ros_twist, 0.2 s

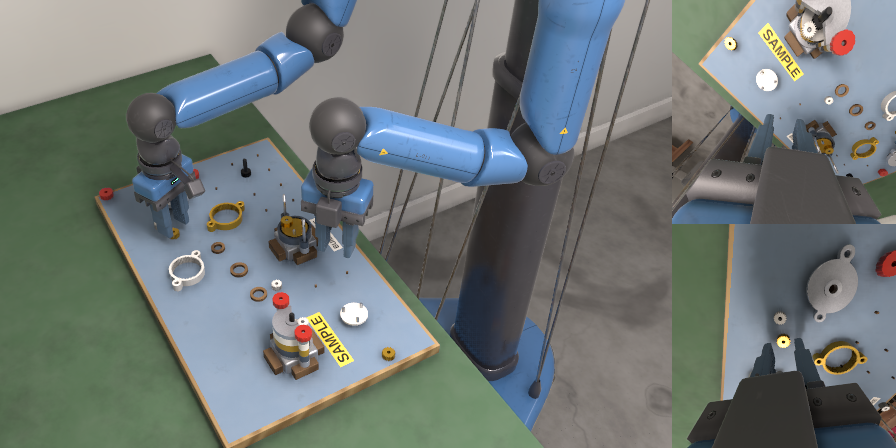R 547 -131 57, 0 0 -100, -89 -45 0, 30. L 367 127 146, 0 -1 -100, 66 -75 0, 30. Base. Camera 779 864 1004, -35 -63 -70, -87 49 0

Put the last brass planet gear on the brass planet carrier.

right_twist: {linear: {x: 0.000, y: 0.000, z: 0.000}, angular: {x: 0.00, y: 0.00, z: 0.00}}
right_gripper: {position: 0.030}
left_twist: {linear: {x: -0.027, y: 0.235, z: -0.032}, angular: {x: 0.02, y: 0.02, z: -0.72}}
left_gripper: {position: 0.030}
cmd_vel: {linear: {x: 0.000, y: 0.000}, angular: {z: 0.00}}
